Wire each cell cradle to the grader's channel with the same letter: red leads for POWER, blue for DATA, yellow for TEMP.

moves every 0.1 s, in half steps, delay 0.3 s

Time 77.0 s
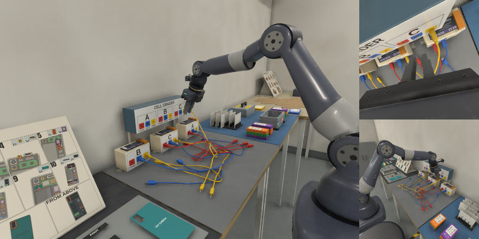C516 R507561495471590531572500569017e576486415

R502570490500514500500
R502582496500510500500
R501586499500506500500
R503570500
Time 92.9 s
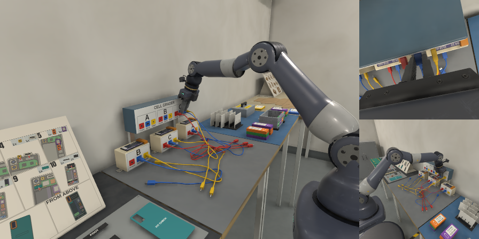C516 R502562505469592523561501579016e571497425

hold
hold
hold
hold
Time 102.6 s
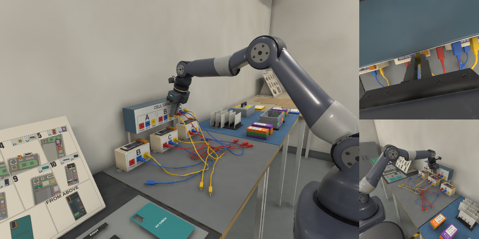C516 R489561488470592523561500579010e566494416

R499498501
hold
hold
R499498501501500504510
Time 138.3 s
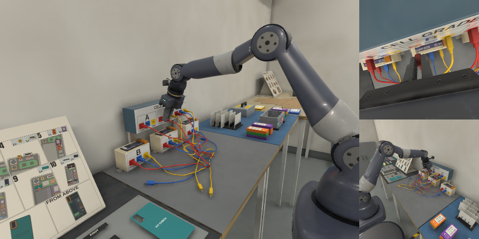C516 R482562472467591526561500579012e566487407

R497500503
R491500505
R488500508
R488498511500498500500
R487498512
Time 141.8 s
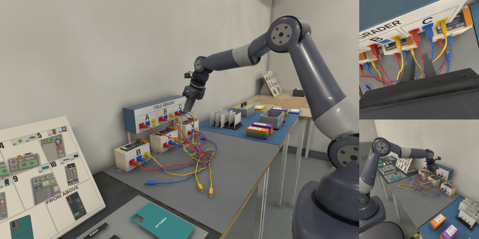C516 R509556490467591527563500578021e580482411

R559524541500502500500
R544536533
R527548524503502500500
R511566515503504500500
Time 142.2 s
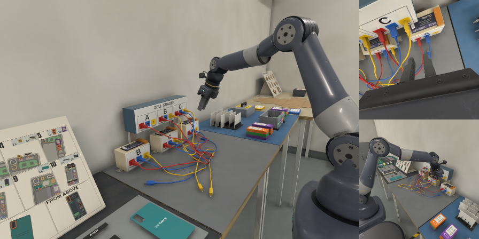C516 R527558501467591527564500577021e587482415

R498580504
R489586497500502500500
R486584491
R486568488
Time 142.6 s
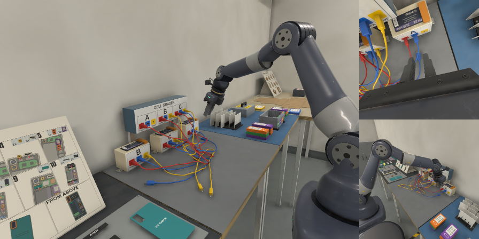C516 R534569507468590528566500575021e588484420

R489546488
R495520491
hold
R501498499
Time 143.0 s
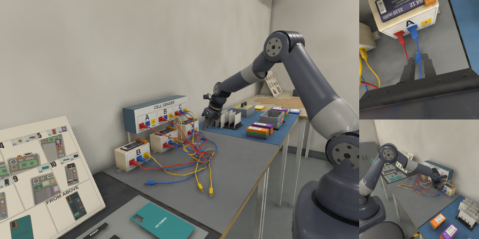C516 R531587506468590529566500575021e583490425

hold
hold
hold
R501498499500500500479
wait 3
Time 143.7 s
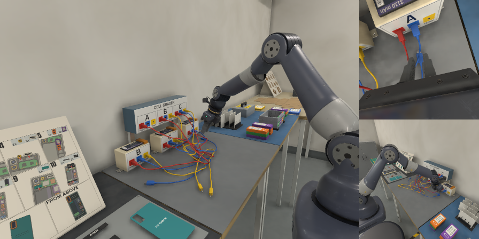C516 R530590505468590529566500575021e582491426

hold
hold
R503502503500504500500
R508506509500510500500
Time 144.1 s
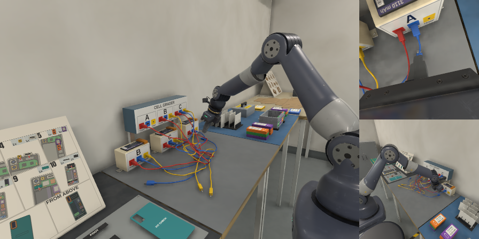C516 R530590505468590529566500575000e582491426

R511512509500512500500
R510518507501512501500
R506522503501510501500
R503528500500506500500
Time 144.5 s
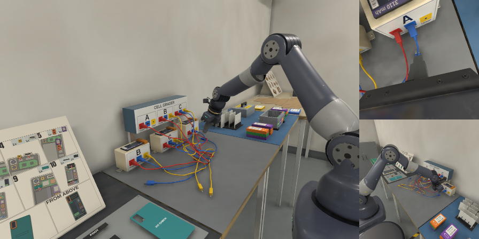C516 R531591506470591530570500572000e582491426

R501522499
R501510499
hold
hold
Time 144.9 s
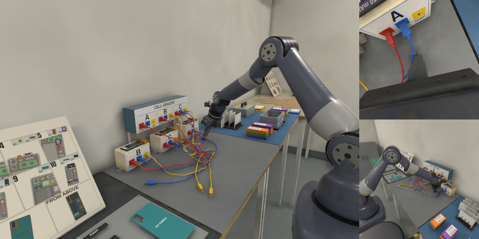C516 R532597507471590532574500567000e581493428

hold
hold
R500498500
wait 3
R491498490500500500522
R484498482
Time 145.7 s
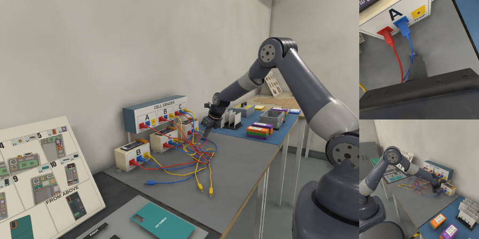C516 R532597507471590532574500567000e581494428

R488498487
hold
hold
hold
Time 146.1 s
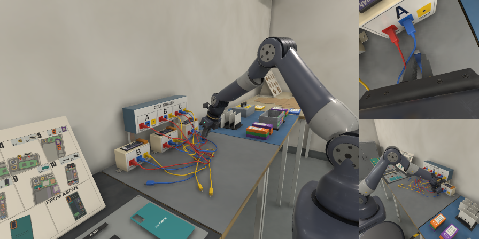C516 R529597505471590532574500567017e580493427

R501510499
R501518499
R501514499
hold
hold
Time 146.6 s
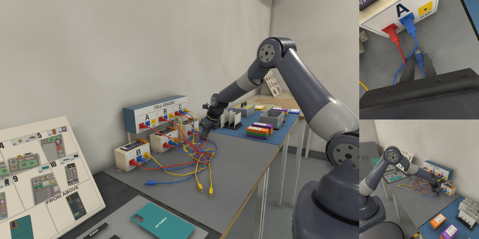C516 R529599505471590532574500567022e580494428

hold
R501498499500500500478
hold
hold
hold
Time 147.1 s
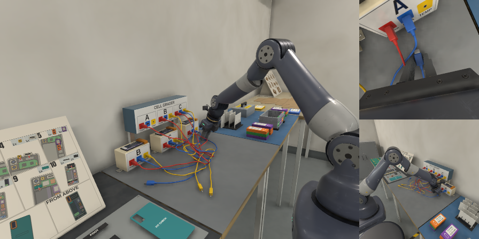C516 R529600505471590532574500567022e579494428

R506496495
R515490484
R518474481
R512452489
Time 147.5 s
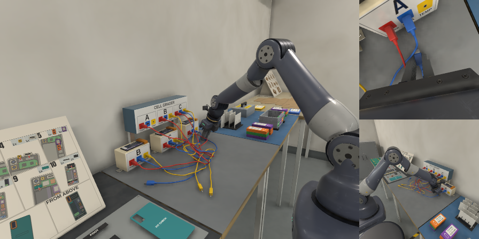C516 R529600505471590532574500567016e579494428

R504430496
R501408499500498500500
R500398497500496500500
R500396497500494500500
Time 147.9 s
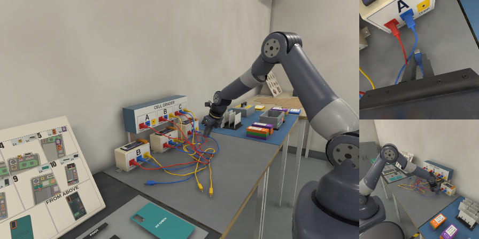C516 R532593502471590532574500567016e582490424

R495406494499494499500
R485418487500496500500
R470440473500496500500
R454458461500496500500
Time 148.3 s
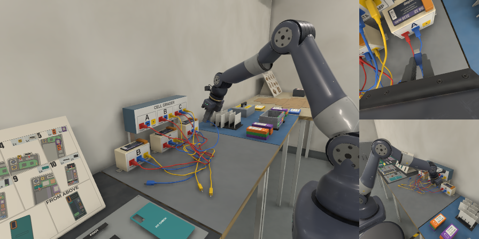C516 R532571502470590531572500570016e586483417

R440476449500496500500
R428486439500494500500
R423492434499494501500
R419494433499494501500
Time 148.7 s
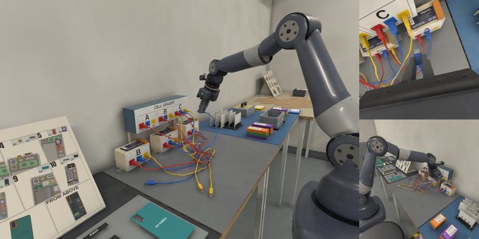C516 R523559495470591530570500572016e586480411

R419494433500494500500
R419492433500494500500
R422494433499494501500
R423494434499494501500
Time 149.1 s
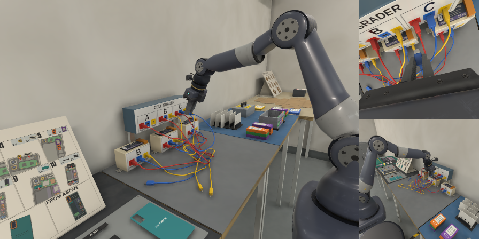C516 R506558481469591528566500575016e581480406

R422494433500494500500
R422492433500496500500
R425498442500496500500
R434508455
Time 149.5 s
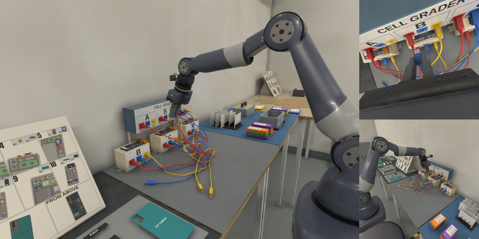C516 R488557467467591526563500578016e573481402

R452520474
R469526493
R484524504
R496510504
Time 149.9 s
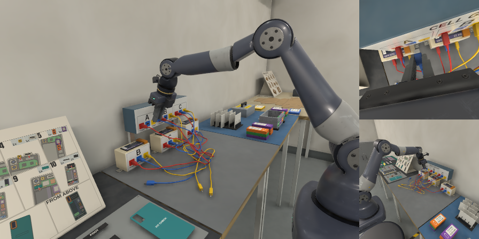C516 R472558456468591526561499579016e564486399

hold
hold
hold
hold
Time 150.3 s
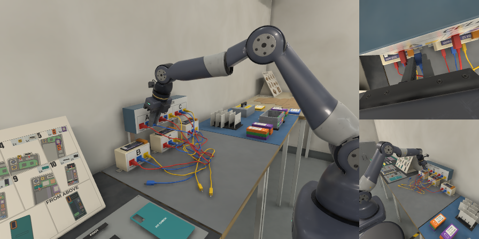C516 R468562456467591526561500579016e560489400

hold
R503498500
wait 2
R500500503500500503500
R497500506
R494500508
R490498509
R487498512
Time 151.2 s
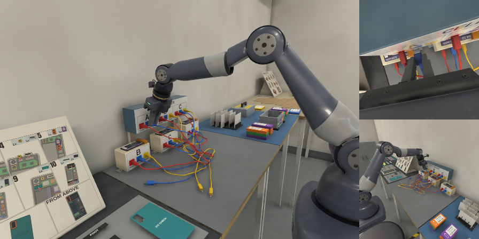C516 R468562456466591526561500579016e560489400

R482498516
R479498519
R481498518
hold
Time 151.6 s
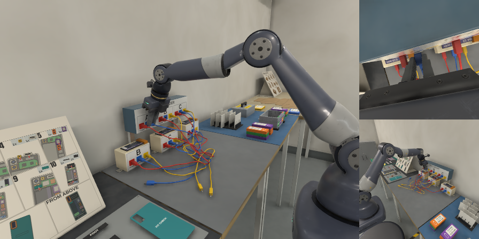C516 R466562458467591525561500579016e558492402

R481500518
hold
R482500516
R493500510
R501500501
R504500502
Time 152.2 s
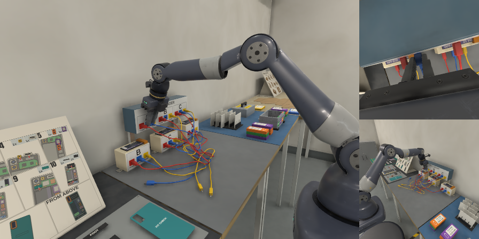C516 R466562458469592524561500579016e556494403

hold
hold
R503498503500500500510
R503498503500500500506
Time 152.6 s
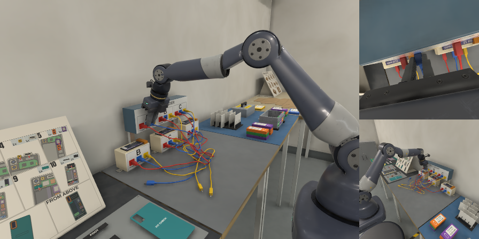C516 R466562458466591525561500579016e558492402

hold
hold
R503496497
R510484491
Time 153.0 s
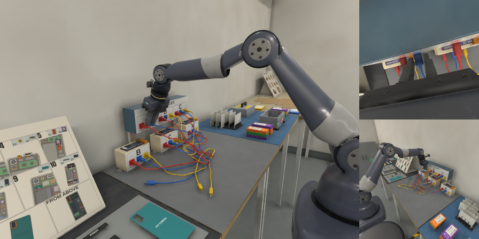C516 R466562459466591525561501579026e558492402

R518474487500496500500
R521474481500482500500
R521484478500468500500
R521494475500462500500
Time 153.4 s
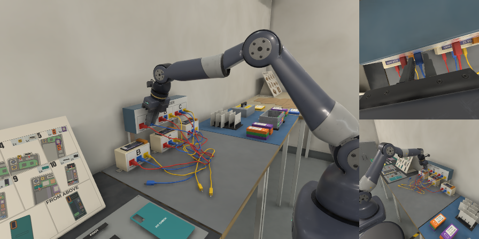C516 R466561458466591525561500579022e558491401

R521502475500462500500
R519508474500462500500
R519510474500462500500
R519510474500462500500
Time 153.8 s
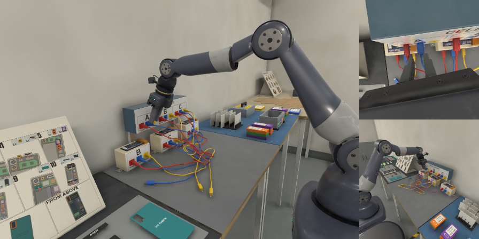C516 R470557453462591518544500590022e564486400

R519508474500462500500
R519510474500462500500
R521512473500462500500
R521510473500462500500
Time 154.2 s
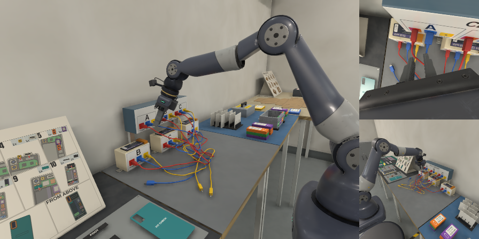C516 R474560447458591507516500599022e568483399

R519508474500462500500
R521510475500462500500
R521510475500462500500
R522510474500462500500
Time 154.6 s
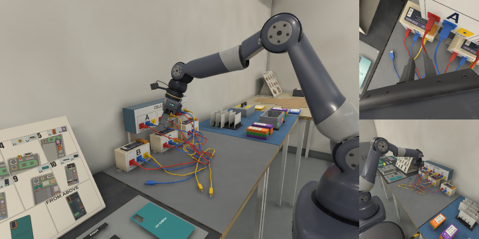C516 R478562441458591495487500599022e570482400

R522510474500462500500
R522510474500462500500
R522510474500462500500
R521510475500464500500
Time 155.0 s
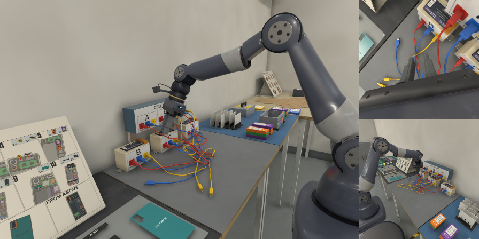C516 R482565436461591483459499591022e570482400

R522510474500462500500
R522510474500462500500
R522510474500462500500
R522510474500462500500
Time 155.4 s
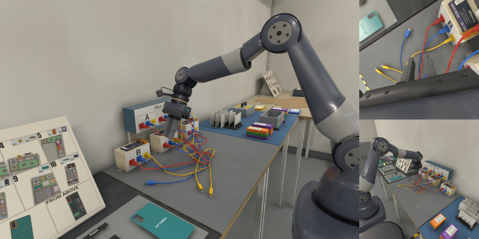C516 R486567430467591473435499576022e570482401

R524510476500462500500
R524512476499462499500
R522510477499464499500
R522510477500464500500
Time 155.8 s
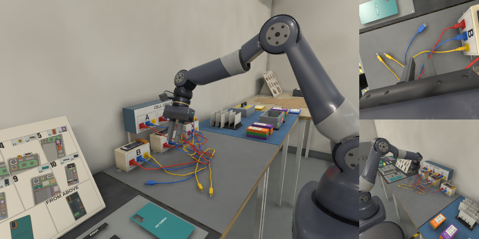C516 R491570425476591465416499554022e569483401

R524510476500462500500
R524510476500462500500
R524510478500462500500
R524510478500462500500
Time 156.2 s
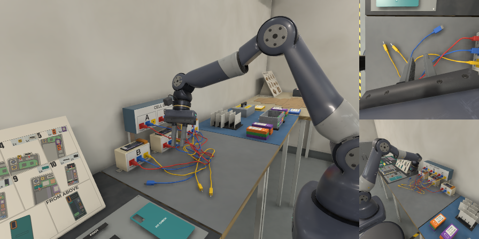C516 R495572419488591460404500528022e567484401

R524510478500462500500
R522510477500464500500
R524512476500466500500
R531516466500478500500
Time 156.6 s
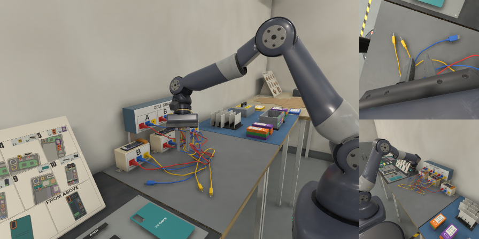C516 R500575414500591458400500499022e565485399

R539522456
R540534455
R533544462
R521546475
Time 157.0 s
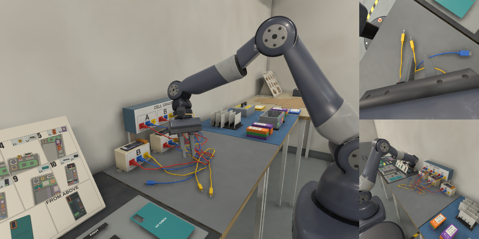C516 R505578408510591459403500476022e565484397

R510542488
R504524496
hold
hold
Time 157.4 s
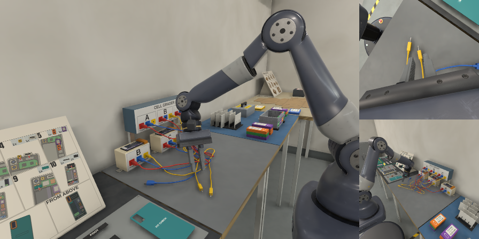C516 R512587400510591459403500476022e566482394

hold
R503506494501502501493
R506514489501506501500
R506524492501508501500
R503530497500508500500
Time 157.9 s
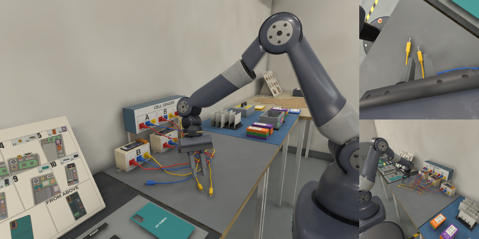C516 R512590399510591459403500476022e565483394

R501534499500506500500
R501532499
R501520499
hold
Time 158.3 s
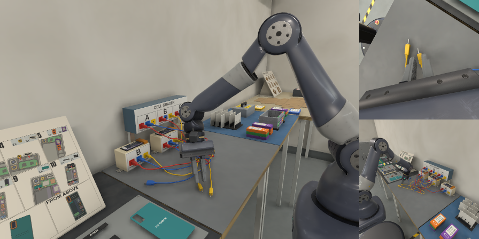C516 R513596397508591459402500481015e564484394

hold
R501498501500500500485
hold
hold
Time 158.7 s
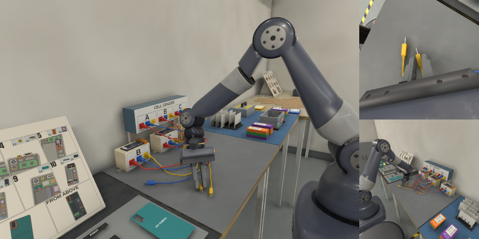C516 R513600397507591459402500482015e562486395

hold
R501496499
R503480497
R503460494
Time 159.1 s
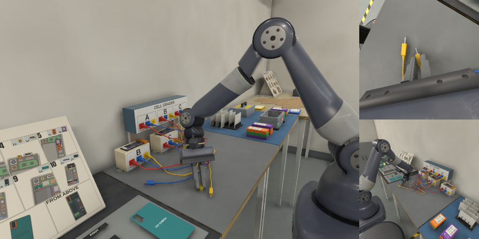C516 R513600397507591459402500482010e562486395

R503444486
R505436479
R500444489499508501500
R491456505499518501500
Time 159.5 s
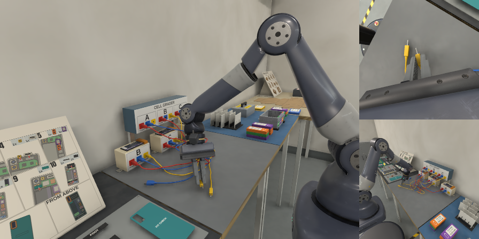C516 R513594396507591459402500482010e564484394

R485468519500528500500
R483474526500534500500
R483480529500536500500
R480482532500538500500
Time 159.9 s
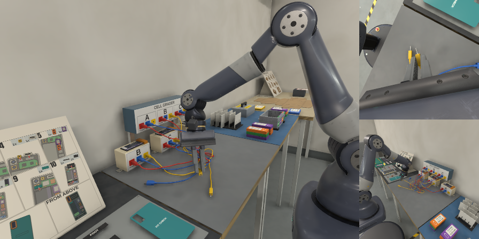C516 R512583395503591459400499491010e571479391

R480482532500536500500
R482484533500536500500
R482486533499536501500
R482484533499536501500
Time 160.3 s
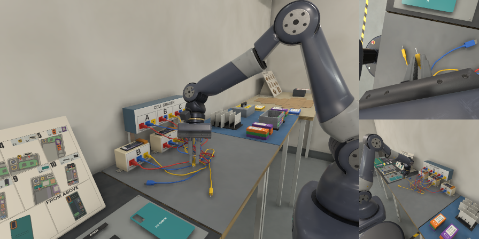C516 R507579402492591460402499519010e574478392

R482484533501536501500
R482484533501536501500
R480486535500538500500
R480486535500536500500
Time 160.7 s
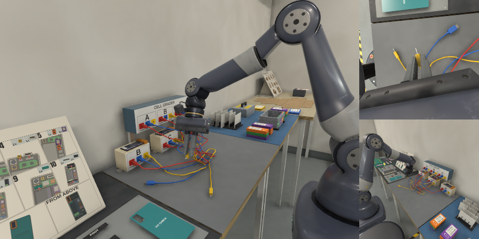C516 R503576409480591463411499545010e575477394

R482484533500536500500
R483484535500536500500
R483484535500536500500
R481484536500536500500
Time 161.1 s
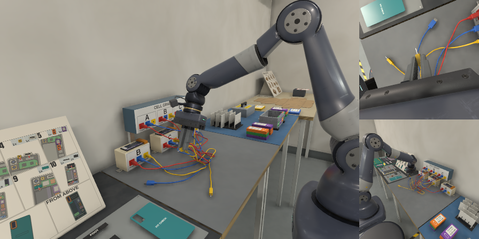C516 R499573417471591470427499568010e577477394

R483484535501536501500
R483484535501536501500
R483484535500538500500
R483486535500536500500
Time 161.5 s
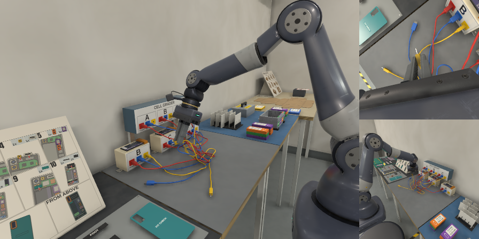C516 R494570425464591479448499585010e578477395

R483484535500536500500
R484484533500536500500
R483484535500536500500
R484484536500536500500
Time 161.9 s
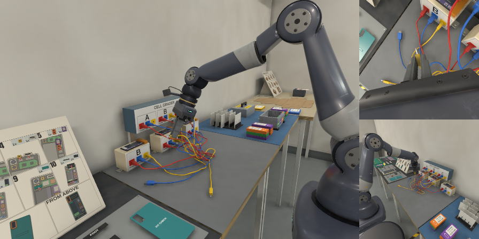C516 R490567433459591490474499597010e578477395

R484484536500538500500
R484484536501538501500
R484484536501536501500
R486484535500536500500
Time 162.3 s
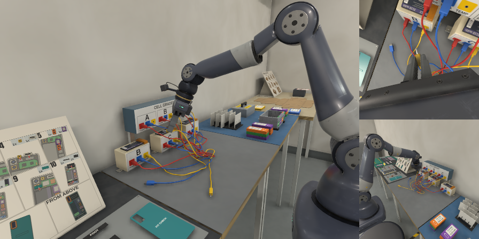C516 R487563440458591501502500600010e576477396

R486486535500536500500
R486484535500536500500
R486484535500538500500
R484486533500536500500
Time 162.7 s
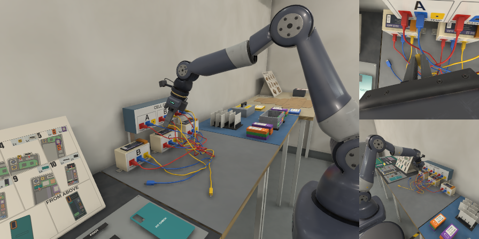C516 R483560448460591513529499596010e574479397

R481494536501532501500
R481504536501526501500
R480516529500514500500
R484524521
